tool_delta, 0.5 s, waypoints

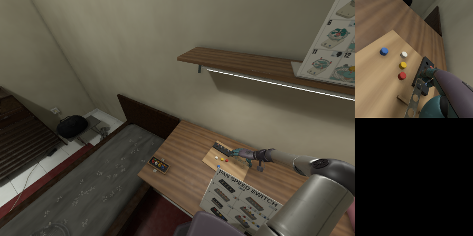R 464 832 418, 5 100 6, -77 0 64, 96, tips 15 -22 118, 21 117 117, 4 117 118, -13 114 118, -28 110 98. Base. Camera 895, 0 69 73, 100 0 0

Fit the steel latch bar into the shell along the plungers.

R526620468500500496500t500515505i499489504m500495502r500501500l500500500 B500500500
